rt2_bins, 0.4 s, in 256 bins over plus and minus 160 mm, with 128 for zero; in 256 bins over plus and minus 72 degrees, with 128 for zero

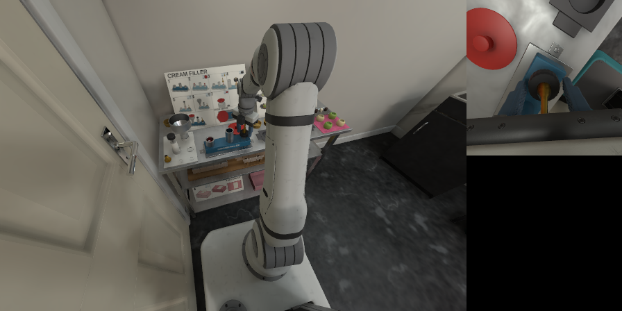R 548 -60 78, 0 0 -100, -79 -61 0, 54. Camera -2 132 593, 62 -15 -77, -24 -97 0

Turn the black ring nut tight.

0 128 127 128 128 128 128 163
